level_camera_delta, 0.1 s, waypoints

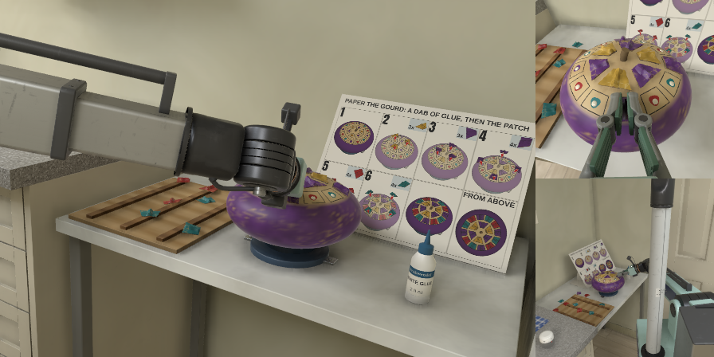R 56 260 822, 20 42 88, 97 0 -23, 6. Base. Camera 1215, 2 29 96, 100 -8 0

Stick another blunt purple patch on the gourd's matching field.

R500501501500500500518 B500500500
